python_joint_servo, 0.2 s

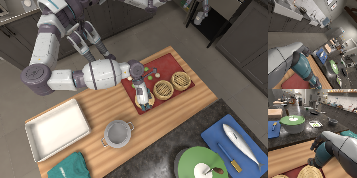R joints 126 49 -105 104 55 -81 130, 831 -262 196, 33 23 -92, 48 -88 -5, 35, tips 22 30 153, 30 85 154, 6 85 154. L joints 66 43 3 110 69 -82 87, 752 321 428, 31 -90 -32, -87 -40 30, 119, tips 21 14 152, 30 -130 154, 6 -130 154. Torso joints 469. Base. Camera 897 -517 996, -23 31 -92, 81 59 0
right.servo_j([2.195, 0.858, -1.833, 1.820, 0.957, -1.422, 2.265])
right.gripper.move(0.035)
right.move_thumb(0.022, 0.030, 0.153)
right.move_index(0.030, 0.085, 0.154)
right.move_middle(0.006, 0.085, 0.154)
left.servo_j([1.147, 0.758, 0.045, 1.916, 1.213, -1.433, 1.518])
left.gripper.move(0.119)
left.move_thumb(0.021, 0.014, 0.152)
left.move_index(0.030, -0.130, 0.154)
left.move_middle(0.006, -0.130, 0.154)
torso.move(0.469)
base.move(0.000, 0.000, 0.000)

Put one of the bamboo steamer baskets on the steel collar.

right.servo_j([2.158, 0.788, -1.827, 1.844, 0.888, -1.435, 2.416])
right.move_thumb(0.022, 0.031, 0.153)
right.move_middle(0.006, 0.086, 0.154)
left.servo_j([1.145, 0.758, 0.047, 1.917, 1.213, -1.431, 1.518])
left.move_thumb(0.021, 0.013, 0.152)
torso.move(0.470)
